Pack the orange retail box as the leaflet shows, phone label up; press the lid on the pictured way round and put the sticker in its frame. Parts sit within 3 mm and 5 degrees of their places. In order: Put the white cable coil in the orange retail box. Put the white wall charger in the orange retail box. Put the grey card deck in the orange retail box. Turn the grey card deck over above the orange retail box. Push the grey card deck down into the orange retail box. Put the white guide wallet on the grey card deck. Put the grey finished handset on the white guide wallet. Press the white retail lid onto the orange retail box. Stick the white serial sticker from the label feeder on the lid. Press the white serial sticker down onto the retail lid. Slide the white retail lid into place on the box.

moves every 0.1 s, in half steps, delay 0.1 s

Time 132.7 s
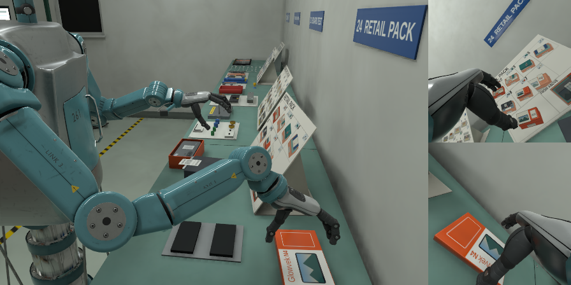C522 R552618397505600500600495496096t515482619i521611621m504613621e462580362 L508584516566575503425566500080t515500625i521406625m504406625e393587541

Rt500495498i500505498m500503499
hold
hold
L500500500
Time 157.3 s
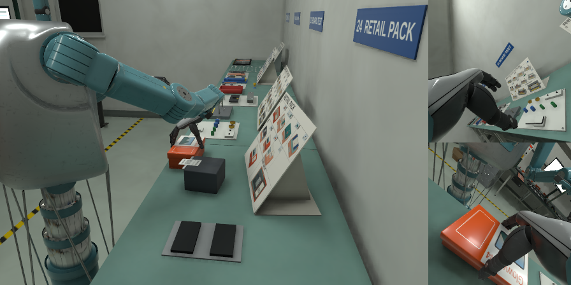C522 R477621544501600497402502517096t515488623i521605624m504603626e476562480 L445584604561570537441572463080t515500625i521406625m504406625e333591565

R500514500
R500514500
R500514500
R500516500
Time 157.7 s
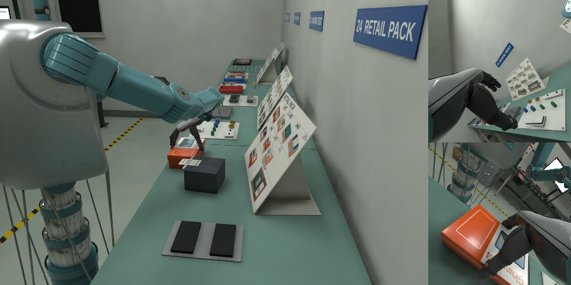C522 R477623544501600498401502517096t515487623i521605624m504603626e475562481 L445584604561570537441572463080t515500625i521406625m504406625e333591565

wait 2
R499518498
R499520498
Rt500526505i500483504m500490500
hold
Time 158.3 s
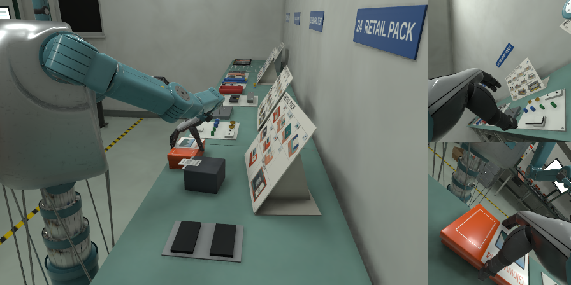C522 R476623544501600498401501517096t516486623i521604624m504603625e474562482 L445584603561570537441572463080t515500625i521406625m504406625e333591565

R501520497499500498500
hold
R501518497t500520504i499487503m500493500
R501512497t500506502i500496501m500497500
R501504497t500499500i500501500m500501500
R501502497t500498499
Rt500499499i500501500m500502501
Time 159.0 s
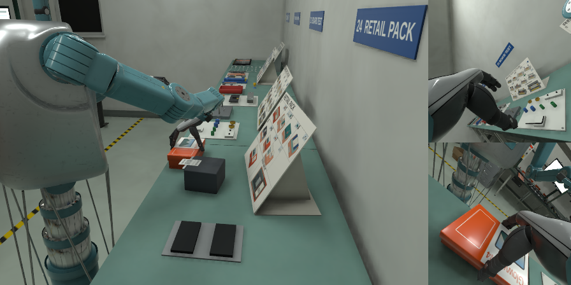C522 R476623544501600498401501517096t516485622i521606624m504603625e474562481 L445584604561570537441572463080t515500625i521406625m504406625e333591565

Rt500497499i500501500m500502501
R501502497t500496497i500505497m500507498
R502490499t500489493i500512492m500510494
R502472499t499494496i501513492m500509495
